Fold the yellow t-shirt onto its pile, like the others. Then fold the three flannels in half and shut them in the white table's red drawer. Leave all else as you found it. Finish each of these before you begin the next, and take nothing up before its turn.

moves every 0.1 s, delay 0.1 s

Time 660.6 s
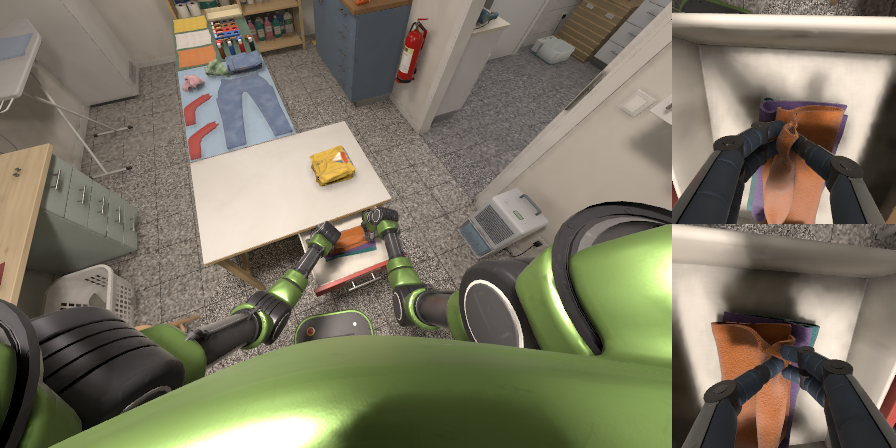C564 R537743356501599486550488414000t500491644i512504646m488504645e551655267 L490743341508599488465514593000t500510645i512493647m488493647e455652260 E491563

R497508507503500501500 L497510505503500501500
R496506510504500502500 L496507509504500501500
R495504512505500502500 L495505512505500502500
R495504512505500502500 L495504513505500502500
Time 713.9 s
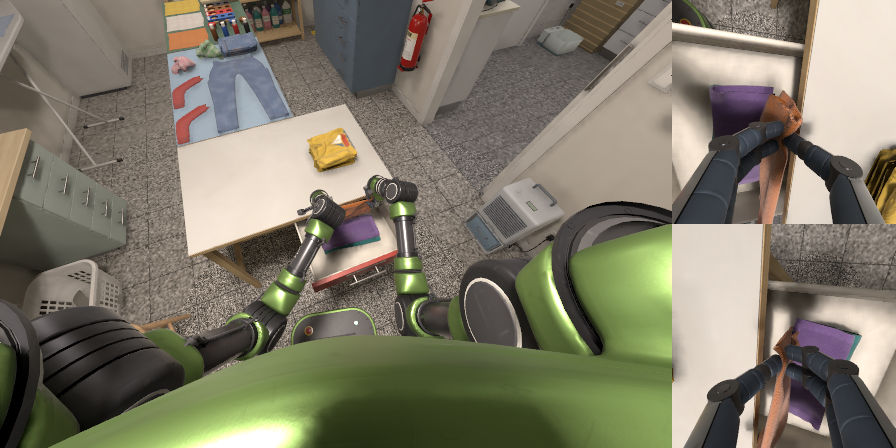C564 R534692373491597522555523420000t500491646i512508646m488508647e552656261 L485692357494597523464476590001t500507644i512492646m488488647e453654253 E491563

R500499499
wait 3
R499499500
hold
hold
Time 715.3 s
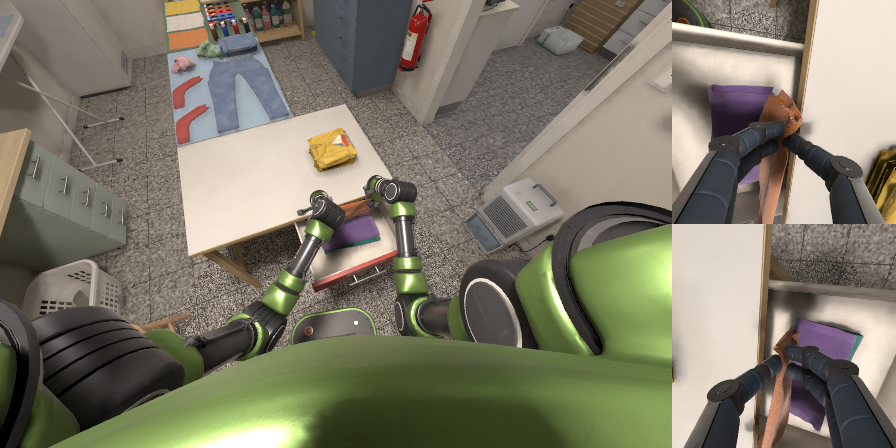C564 R533692373491597523555524420000t500491646i512508646m488508647e552656261 L485692357494597524464476590001t500507644i512492646m488488647e453654253 E491563

R499509502502500500500 L498509503502500500500
R499511501502500501500 L499511502502500501500
R499513500502500501500 L499513500502500501500
R500515499502500501500 L500515498502500501500
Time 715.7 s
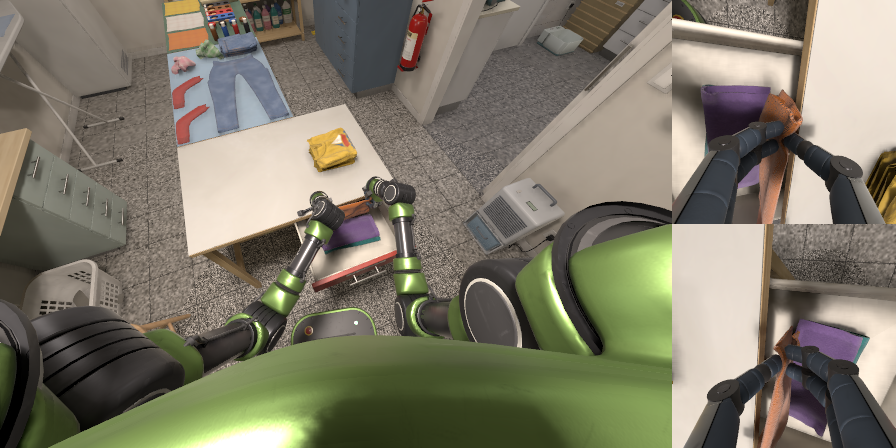C564 R533695374490597524555525420000t500491646i512508646m488508647e552656261 L484695359494597525464474590001t500507644i512492646m488488647e452654253 E491563

R501516496 L501517496
R502515493 L502516493
R503513490 L502514490
R503510488499500500500 L503510488499500499500
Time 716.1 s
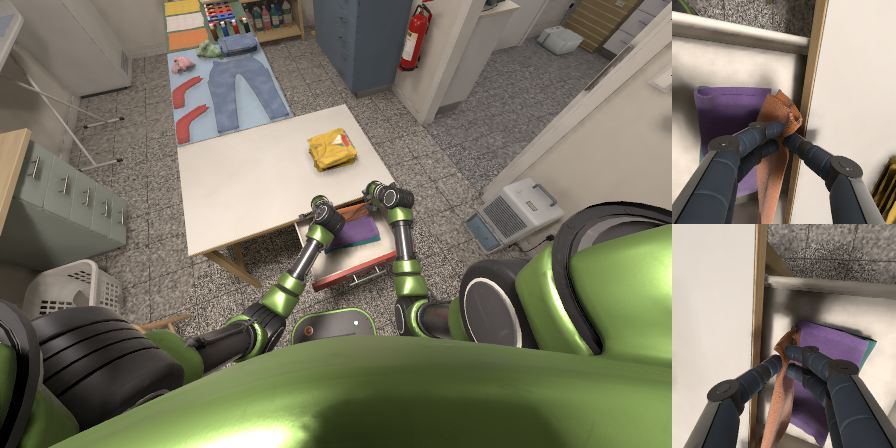C564 R533700374490596525554527421000t500491646i512508646m488508647e552656259 L484700358493596527464473589001t500507644i512492646m488488647e452654252 E491563

R504506487498500499500 L503506487498500499500
R504503487497500499500 L504503487497500499500
R504502487497500499500 L504501487497500499500
R504501487497500499500 L504501487497500499500
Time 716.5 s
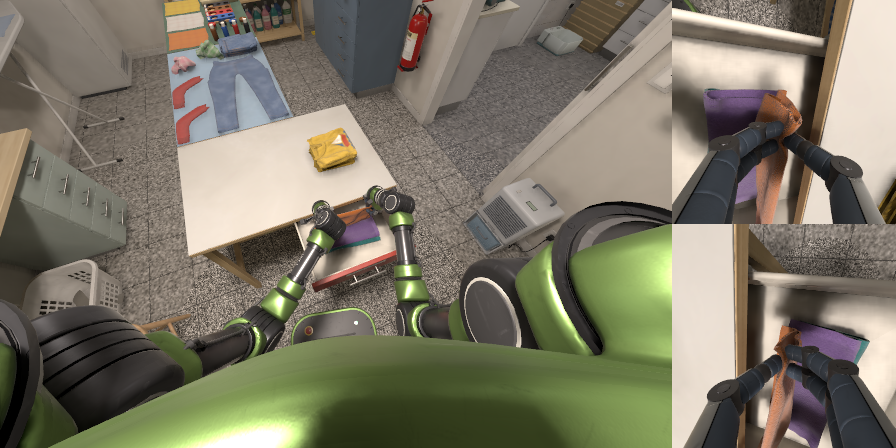C563 R534703370490597524555525420000t500491646i512508646m488508647e552656256 L486703355494597525464474590001t500507644i512492646m488488647e451655250 E491563

R504500488497500499500 L504501488497500499500
R503499489 L503500489
R503499490498500499500 L503499490498500499500
L502499492
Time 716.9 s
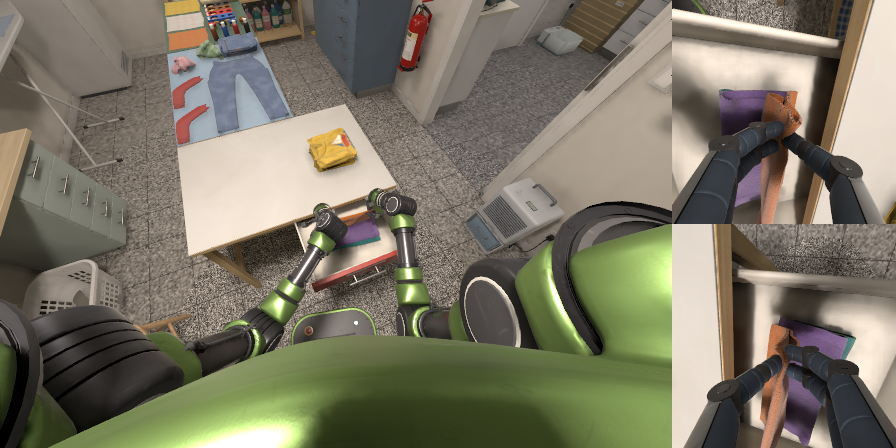C564 R536704366491597521555522419000t500491646i512509646m488508647e552656254 L487704351495597522464478591001t500507644i512492646m488488647e451655249 E491563

hold
hold
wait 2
R501501496 L500501496
R502503492 L501503493
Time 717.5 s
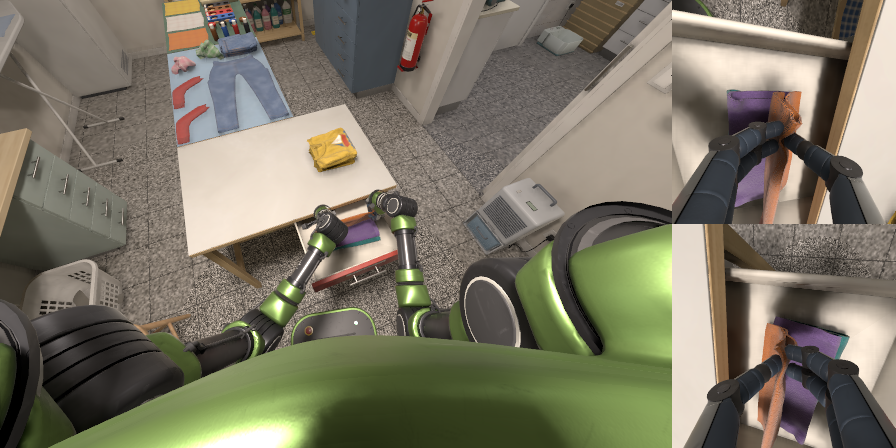C564 R536704365492598519555521419000t500491646i512509646m488508647e552656253 L488704349496598521464479591001t500507644i512492646m488488647e451655248 E491563

R503505489 L502506490
R504506487 L503507488501500501500
R504507486501501500500 L504508486
R505509485 L504509485
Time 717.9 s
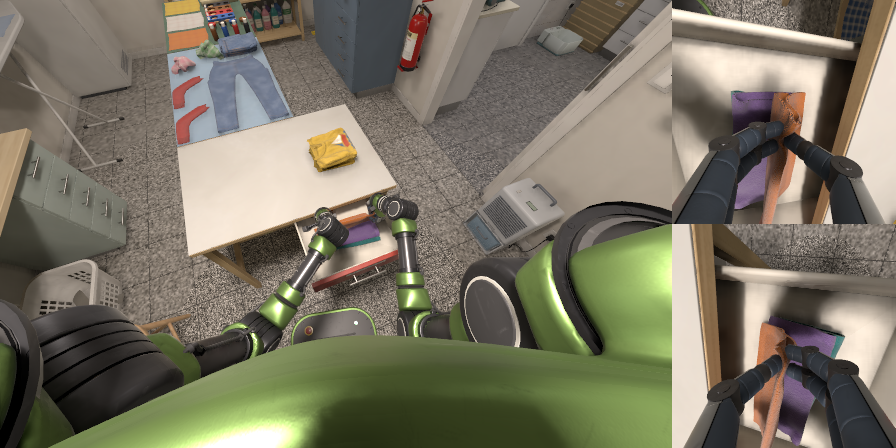C564 R537705362492598519555521419000t500491646i512509646m488508647e552656251 L488705347495598521464479591001t500507644i512492646m488488647e450655247 E491563

R505510484 L505510484501500500500
R505511484501500501500 L505511484501500500500
R505511483502500501500 L505511484502500500500
R505511484503500501500 L505511484502500501500
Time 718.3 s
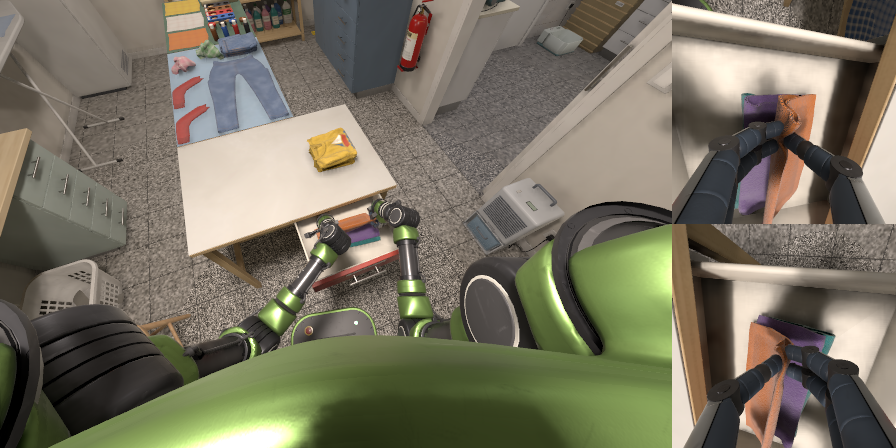C563 R539708358492598520554521419000t500491646i512509646m488508647e552656246 L490708342495597522464478591001t500507644i512492646m488488647e449656244 E491563

R505512484 L505512484502500501500
R505512485502500500500 L505511484502500501500
R505512485502500500500 L504512485502500500500
R505511486 L504511486502500500500
